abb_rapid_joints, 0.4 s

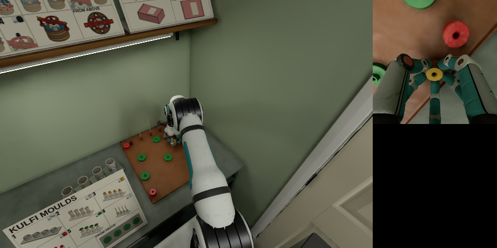R joints 21 67 65 0 48 92, 686 -237 35, 0 0 -100, -39 -92 0, 29, tips 0 -23 147, 21 -7 146, 13 18 146, -13 19 147, -22 -7 146. Torso joints 781. Base. Camera 11 138 912, 59 -42 -69, -57 -82 0
MoveAbsJ [20.8,67.3,64.5,0.1,48.3,91.9], vmax, fine, tool0;
g_MoveTo 29.2;
Set_thumb [0.0,-22.6,146.6];
Set_index [21.1,-6.5,146.1];
Set_middle [12.9,17.7,146.4];
Set_ring [-13.5,19.0,146.5];
Set_little [-22.2,-7.2,146.4];
Set_torso [780.9];
Set_base [0.0,0.0,0.0];

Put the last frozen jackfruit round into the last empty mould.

g_MoveTo 11.8;
Set_thumb [0.0,-17.5,144.2];
Set_index [14.9,-4.5,143.8];
Set_middle [8.2,11.6,143.0];
Set_ring [-9.8,13.4,143.5];
Set_little [-15.9,-5.0,144.0];
Set_base [-0.1,0.1,0.0];
